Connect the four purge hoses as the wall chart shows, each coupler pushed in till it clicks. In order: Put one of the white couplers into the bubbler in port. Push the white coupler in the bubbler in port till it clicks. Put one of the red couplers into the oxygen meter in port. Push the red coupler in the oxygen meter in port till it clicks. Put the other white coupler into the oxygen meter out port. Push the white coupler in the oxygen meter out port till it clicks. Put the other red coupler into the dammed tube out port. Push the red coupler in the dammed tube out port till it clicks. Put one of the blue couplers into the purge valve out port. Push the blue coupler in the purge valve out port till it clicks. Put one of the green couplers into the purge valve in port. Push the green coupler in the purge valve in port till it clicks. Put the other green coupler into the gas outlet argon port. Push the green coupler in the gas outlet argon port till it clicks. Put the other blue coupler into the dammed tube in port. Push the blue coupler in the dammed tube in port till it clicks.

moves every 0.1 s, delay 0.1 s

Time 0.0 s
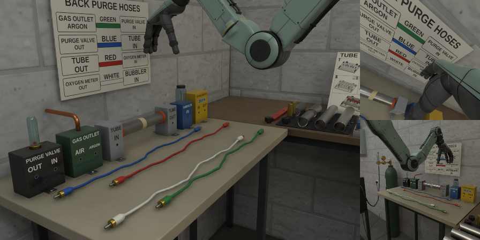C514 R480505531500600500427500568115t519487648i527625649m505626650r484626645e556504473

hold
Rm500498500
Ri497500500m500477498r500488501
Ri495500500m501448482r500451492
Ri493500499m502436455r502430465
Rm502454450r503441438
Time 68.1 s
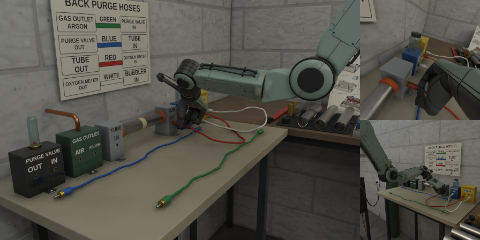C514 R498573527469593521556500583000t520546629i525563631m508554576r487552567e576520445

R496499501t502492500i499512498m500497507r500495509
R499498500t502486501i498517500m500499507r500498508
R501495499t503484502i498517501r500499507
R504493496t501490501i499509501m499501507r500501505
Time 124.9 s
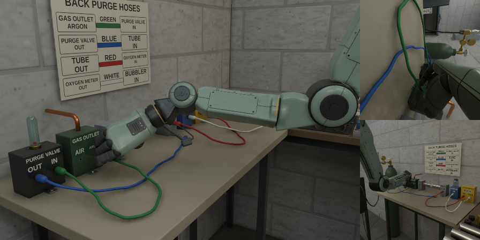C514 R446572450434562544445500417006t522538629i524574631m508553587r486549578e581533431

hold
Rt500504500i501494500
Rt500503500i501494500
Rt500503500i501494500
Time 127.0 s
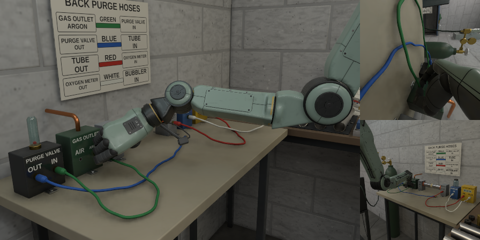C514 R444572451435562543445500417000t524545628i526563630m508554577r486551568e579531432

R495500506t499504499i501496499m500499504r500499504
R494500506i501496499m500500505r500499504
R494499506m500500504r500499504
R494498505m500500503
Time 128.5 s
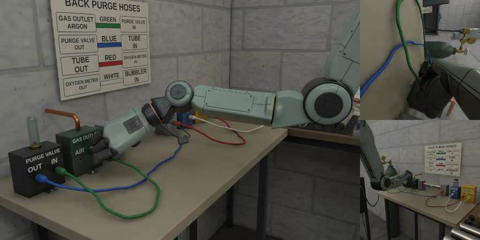C514 R444571452435562544444500417010t522536629i523577631m508552589r487548580e580532432

R505479496
R506473498500501500500i500499500
R509473504500504500500
R514477512500508500500
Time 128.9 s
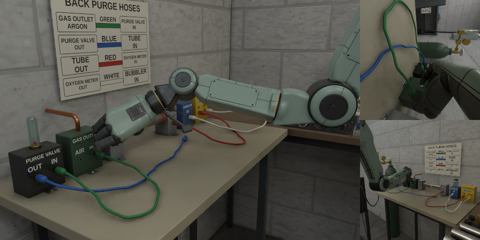C514 R447561451435562545443500418010t523536628i524577631m508552590r487548580e581532432

R519486521500513500500
R523495528500516500500
R525499531500518500500
R525501532500519500500
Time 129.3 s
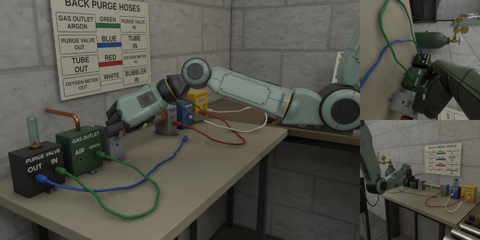C514 R456556461445562556428500430010t523535628i524577631m508552590r487548580e587535431

R525502532501519500500
R525502533501520500500
R525503533501520500500
R525504532501519500500
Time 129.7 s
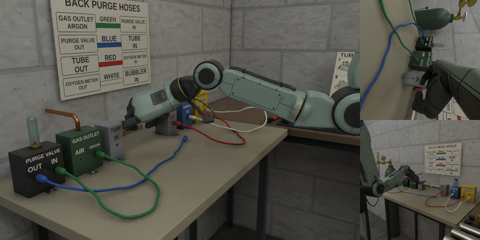C514 R468557476463562569411499454010t523535628i524577631m508552590r487548580e594536429

R526506532501519499500
R526507533501519499500
R525509533500519500500
R525511533500519500500
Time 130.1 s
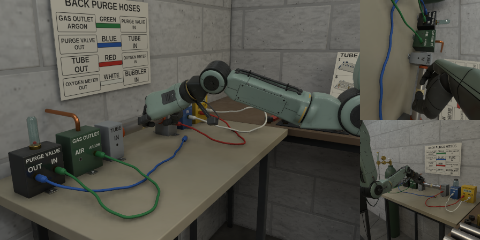C514 R480560490484562577402500480010t523535628i524577631m508552590r487548580e598537429

R525513533501519499500
R525515532501519499500
R524516531501519500500
R522516529501517500500
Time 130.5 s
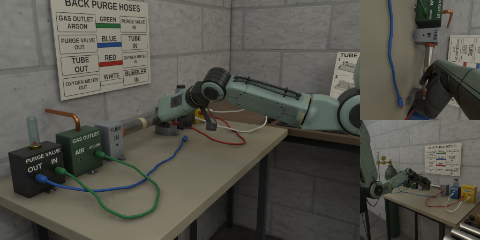C514 R492566505507562578400500509010t523535628i524577631m508552590r487548580e598537430

R517513521500512499500
R511509513500508499500
R505505507
hold
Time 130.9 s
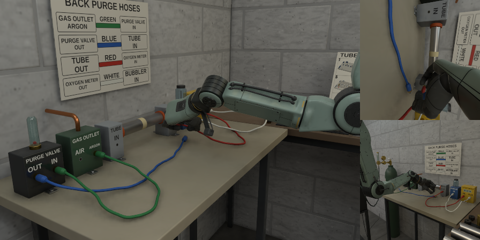C514 R499570513520562576403500525010t523535628i524577631m508552590r487548580e597537431

hold
hold
R500505500
R500510501500498500500
R500515501500497500500
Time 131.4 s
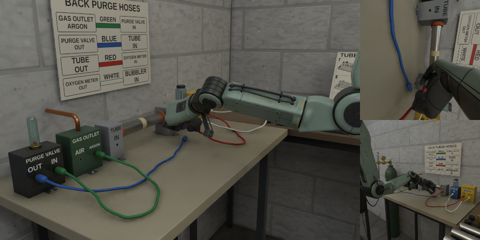C514 R499572513520562576403500525010t523535628i524577631m508552590r487548580e597537431

R500517501
R501515501500499500500
R500512500500499500500
R500508500
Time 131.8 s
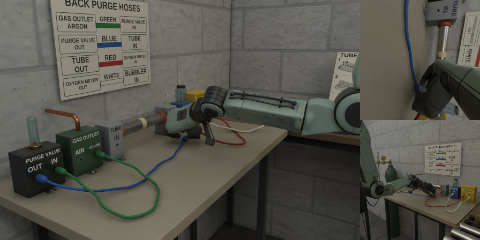C514 R499579514518562577403500522010t523535628i524577631m508552590r487548580e598537431

R500504500
R501502500
hold
R501502500500500500500
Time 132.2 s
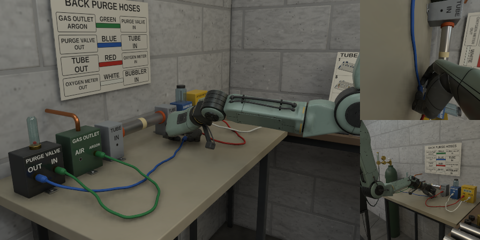C514 R499580514517562577402500522010t522536628i524577630m508552590r487548580e598537431

hold
Rt500501500i500498500
Rt500504500i501495500
hold
Ri501495500
R501502500t500502500i500495500
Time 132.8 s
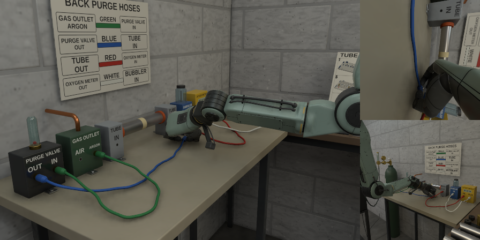C514 R499580514517562577402499522005t522539628i524573631m508552590r487548580e598537431

Ri500495500
Rt500497500i500498500
Rt500502498i501496497m500500499r500500499
Rt501508496i502492495m500500496r500500497
